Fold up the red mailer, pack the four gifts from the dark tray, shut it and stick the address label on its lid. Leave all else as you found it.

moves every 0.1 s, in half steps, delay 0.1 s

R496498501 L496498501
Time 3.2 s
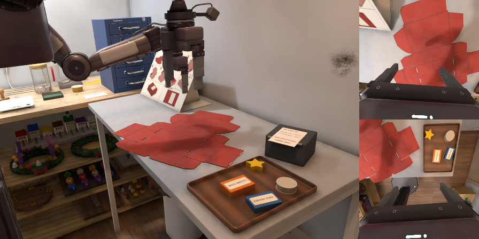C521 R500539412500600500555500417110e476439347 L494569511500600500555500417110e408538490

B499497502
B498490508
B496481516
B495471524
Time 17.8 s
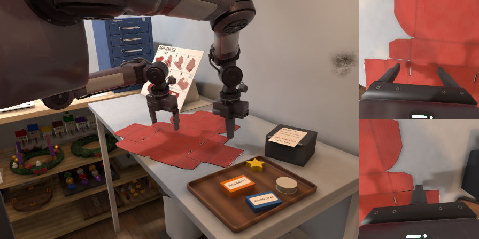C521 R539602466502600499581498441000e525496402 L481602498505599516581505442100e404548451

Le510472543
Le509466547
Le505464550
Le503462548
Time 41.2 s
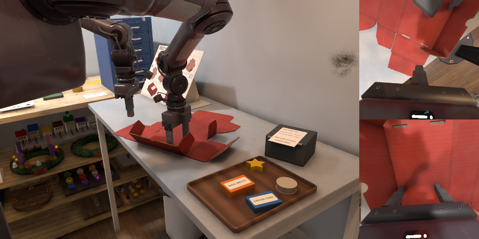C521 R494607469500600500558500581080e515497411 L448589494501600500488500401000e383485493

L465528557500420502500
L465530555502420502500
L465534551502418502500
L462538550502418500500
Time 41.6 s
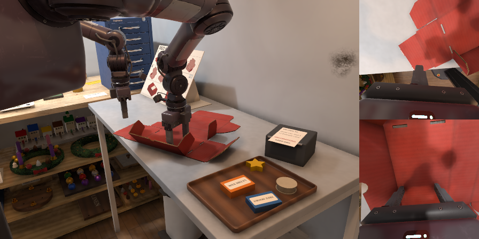C521 R494607469500600500558500581080e516498411 L440595507500600501548501412000e377491493

L466538547502424500500e488524498
L480542529500454500500
L497544508500486500500
L502538500
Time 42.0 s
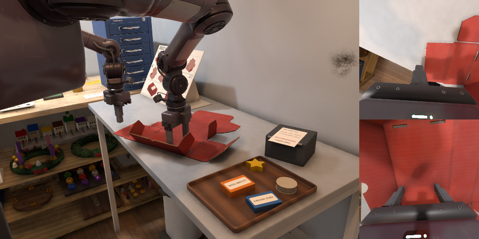C521 R494607469500600500558500581080e516497411 L434604514499600501581501442000e376497493

L504526499
L509514495
L515506490500500500500
L520506487
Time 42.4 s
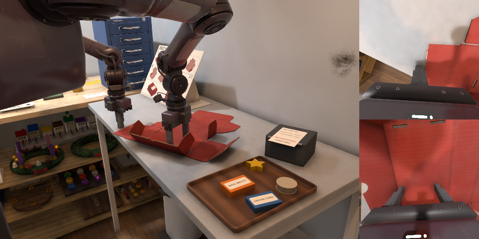C521 R494607469500600500558500581080e515498411 L434608514499600502581502442000e378498492

L522504485
L520496485
L515486490
L517476490497502496500
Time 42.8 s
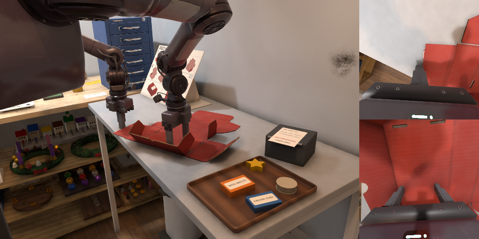C521 R494607469500600500558500581080e516497411 L436608513498600502582503442000e379498492

L518470487495502495500
L524466485495502493500
L528464480493502491500
L535466475490502489500
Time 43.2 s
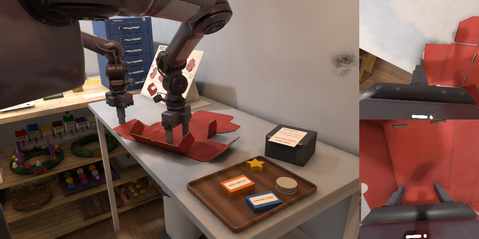C521 R494607469500600500558500581080e516497411 L437601512500600501582500442000e376495493

L541470472492502489500e500486502
L546476467493500491500
L552484465493502493500
L546496467
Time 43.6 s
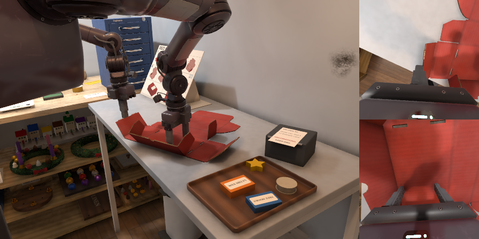C521 R494607469500600500558500581080e515497411 L444594507506600496581493442000e378493493

L535498477500500498500
L498488502503500504500
L470476528505500507500
L488484548505500507500
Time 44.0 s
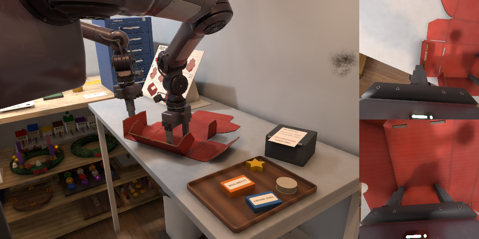C521 R494607469500600500558500581080e515497411 L448593504505600496581494442000e379493493

L524502557505500505500
L545512560503500504500
L546514558503500506500e579506487
L543518547e576508483
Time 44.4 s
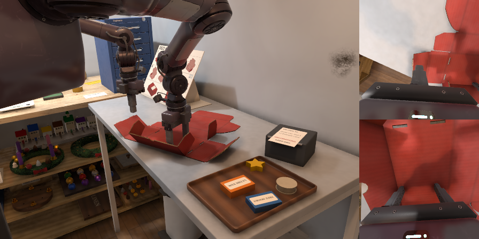C521 R494607469500600500558500581080e516497411 L452592517501600499581499442000e392493492

L545524530504500501500
L545536506502500502500
L547546487
L531550488
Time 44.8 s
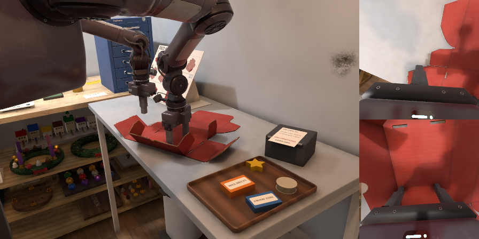C521 R494607469500600500558500581080e516497411 L461598522499600501581502442000e407498487

L512546496
L500528502
L498510502
hold
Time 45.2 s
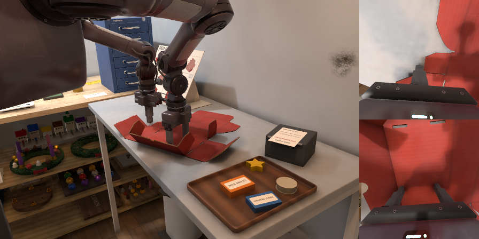C521 R494607469500600500558500581080e516497411 L464606521499600501581502442000e410502484

hold
hold
hold
L502502502
L503502504
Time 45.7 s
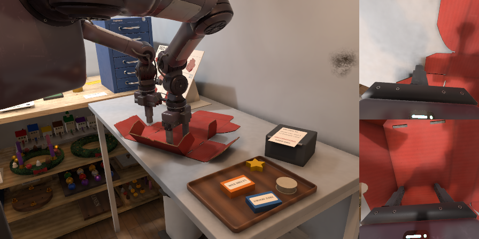C521 R494607469500600500558500581080e516497411 L464606521499600501581502442000e410503484

hold
hold
hold
L500510500
L502518502
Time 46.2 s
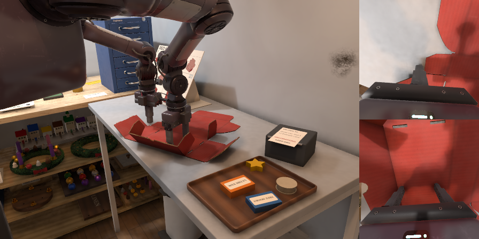C521 R494607469500600500558500581080e516497411 L464606521499600501581502442000e411503484

L508516497
L515506492
L518506487
L520504487
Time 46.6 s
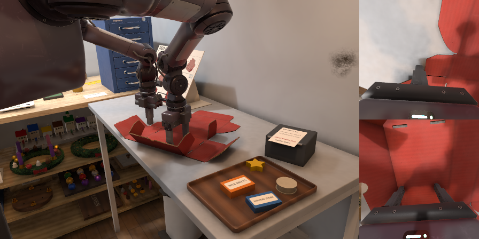C521 R494607469500600500558500581080e515497411 L465608521498600502581502442000e413504482

L516496488
L515488490
L517478490497502496500
L520470487495502493500
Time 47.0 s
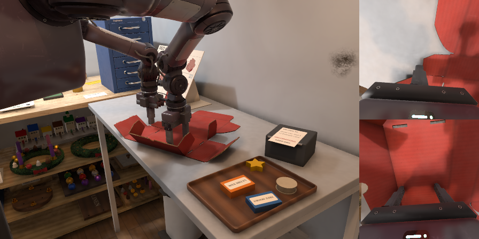C521 R494607469500600500558500581080e516497411 L466606520498600502581503442000e413503483

L524466483492500489500
L529466478488500484500
L537468473485502480500
L542474470485502480500e481488511
